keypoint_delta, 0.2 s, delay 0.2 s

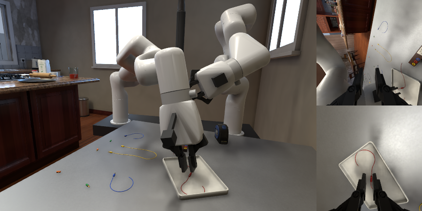R 79 241 438, 20 96 -20, -89 26 37, 14. L 101 99 629, -87 48 -6, 48 88 -2, 26. Camera 1113, 0 22 98, 100 -2 0

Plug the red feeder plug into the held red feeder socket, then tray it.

R483434539501499499501499499 L500500500
